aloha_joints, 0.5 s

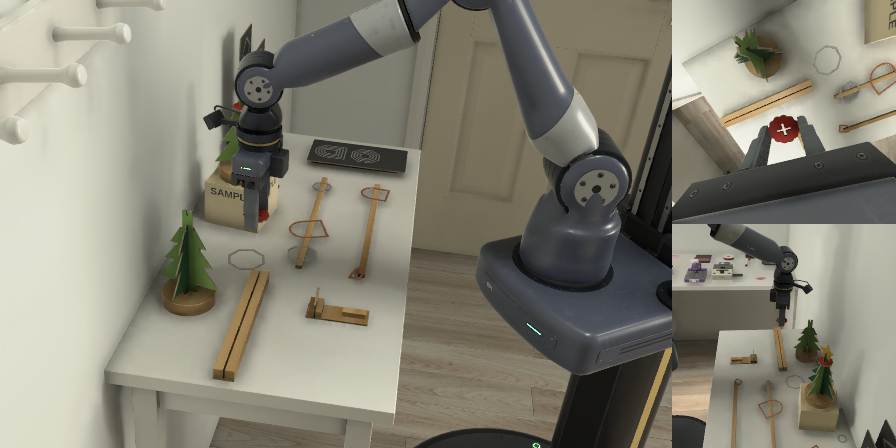R joints 26 42 76 0 63 14, 511 -223 185, 0 0 -100, -65 -76 0, 40. Torso joints 543. Base. Camera 960 840 867, -42 -75 -52, -89 45 8
[0.459, 0.726, 1.326, 0.000, 1.092, 0.247, 0.36, 0.543, 0.000, 0.000, 0.000]

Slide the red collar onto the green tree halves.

[0.471, 0.975, 0.829, 0.001, 1.339, 0.306, 0.27, 0.543, 0.000, 0.000, 0.000]
